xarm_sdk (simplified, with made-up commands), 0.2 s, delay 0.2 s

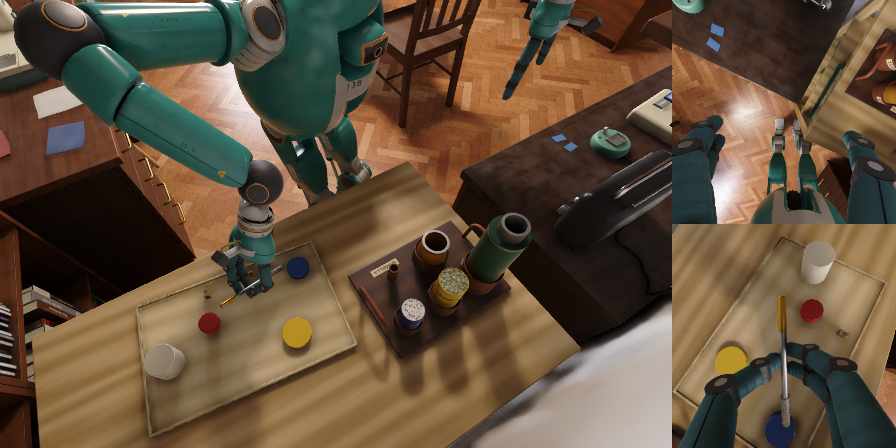R 282 -579 118, 3 -46 -89, -100 -6 -1, 2, tips 0 -10 144, 12 9 146, -12 9 146. L 490 81 292, 0 0 -100, 0 -100 0, 126, tips 0 75 145, 12 -74 147, -12 -74 147. Base. Camera 588 -661 742, -35 41 -84, 79 61 -3
right.set_servo_cartesian([282.2, -578.9, 117.9, -179.7, -27.6, -86.9])
right.set_gripper_position(14)
right.move_thumb(0.0, -10.4, 144.5)
right.move_index(11.5, 8.6, 146.3)
right.move_middle(-11.5, 8.9, 146.1)
left.set_servo_cartesian([490.1, 81.0, 291.9, 179.7, 0.0, 0.1])
left.set_gripper_position(850)
left.move_thumb(0.0, 75.1, 145.4)
left.move_index(11.5, -74.1, 146.5)
left.move_middle(-11.5, -74.1, 146.5)
base.move(0.0, 0.0, 0.0)

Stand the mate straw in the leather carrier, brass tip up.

right.set_servo_cartesian([380.2, -562.3, 161.5, -179.2, -46.2, -64.7])
right.set_gripper_position(0)
right.move_thumb(0.0, -0.3, 139.6)
right.move_index(11.5, -0.1, 142.9)
right.move_middle(-11.5, 0.7, 142.5)
left.set_servo_cartesian([490.2, 81.0, 291.9, 179.7, 0.0, 0.1])
base.move(-0.1, -0.1, 0.0)
